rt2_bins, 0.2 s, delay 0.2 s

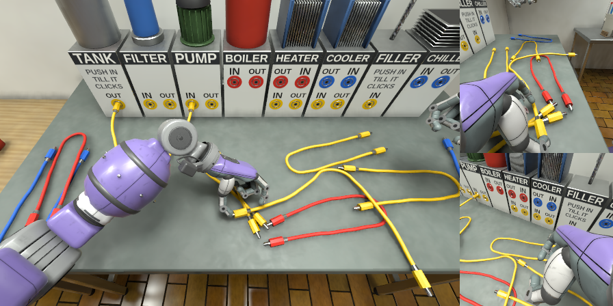R 420 -403 192, -26 41 -87, 96 17 -21, 16, tips 17 25 106, 17 69 108, 7 44 74, -10 41 66. L 351 -37 36, -50 -18 -85, -34 94 0, 42, tips 15 -8 119, 15 -86 119, 7 -44 75, -10 -40 66. Base. Head 0 52. Camera 143 0 501, 62 0 -79, 0 -100 0

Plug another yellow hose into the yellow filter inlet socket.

0 128 128 128 128 128 128 212 128 128 128 128 128 128 128 128 128 128 128 128 128 128 128 128 128 128 143 128 128 128 128 128 128 128 128 128 128 128 128 128 128 128 128 128
